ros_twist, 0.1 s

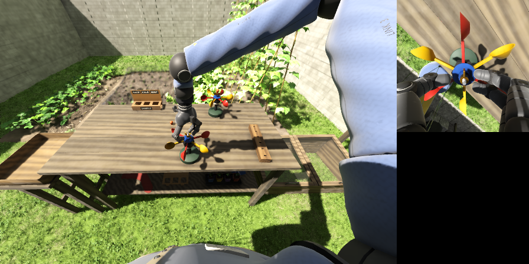R 630 27 1001, 0 0 -100, 69 -73 0, 43, tips 0 -35 159, 15 30 160, -15 31 160. Base. Camera 139 -7 1508, 72 -3 -70, -5 -100 0

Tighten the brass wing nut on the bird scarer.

twist: {linear: {x: 0.000, y: 0.000, z: 0.000}, angular: {x: 0.00, y: 0.00, z: 0.00}}
gripper: {position: 0.036}
thumb: {thumb_x: 0.000, thumb_y: 0.000, thumb_z: 0.000}
index: {index_x: 0.000, index_y: -0.014, index_z: -0.002}
middle: {middle_x: 0.000, middle_y: -0.018, middle_z: -0.004}
cmd_vel: {linear: {x: 0.000, y: 0.000}, angular: {z: 0.00}}
